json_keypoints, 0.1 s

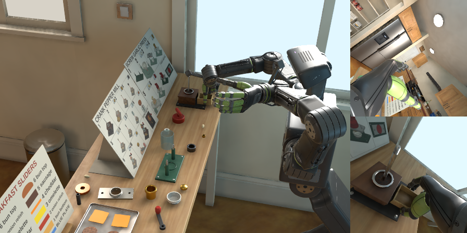R 483 -487 34, 6 0 -100, 2 -100 0, 51, tips 15 13 124, 23 79 125, 6 79 125, -10 42 56, -22 42 51. L 321 251 536, 98 12 17, 13 -99 -9, 96, tips 15 12 123, 21 -106 124, 4 -106 125, -13 -107 122, -28 -104 102. Base. Camera 147 1515 1291, 20 -80 -56, -97 -24 1
{"right": {"points": [476.7, -487.3, 153.8, 482.8, -452.0, 34.0, 484.0, -522.8, 34.1], "thumb": [15.1, 13.4, 124.3], "index": [23.3, 79.3, 125.4], "middle": [6.1, 79.3, 125.3], "ring": [-10.5, 42.1, 56.1], "little": [-22.0, 41.8, 50.6]}, "left": {"points": [203.2, 237.1, 516.2, 328.3, 193.7, 531.1, 313.0, 308.2, 541.8], "thumb": [15.0, 12.0, 123.1], "index": [21.1, -105.6, 124.2], "middle": [4.0, -106.2, 125.3], "ring": [-12.6, -106.9, 121.5], "little": [-28.1, -104.4, 102.2]}, "base": [0.0, 0.0, 0.000]}

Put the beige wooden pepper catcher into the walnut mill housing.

{"right": {"points": [482.8, -488.4, 151.4, 489.4, -460.2, 31.6, 490.2, -516.3, 31.6], "thumb": [16.1, 31.5, 121.4], "index": [22.7, 69.9, 124.5], "middle": [6.5, 70.0, 123.5], "ring": [-10.7, 42.4, 55.9], "little": [-21.6, 41.7, 50.5]}, "left": {"points": [203.2, 237.2, 516.1, 328.3, 193.8, 531.1, 313.0, 308.3, 541.8]}, "base": [-0.1, -0.2, 0.000]}
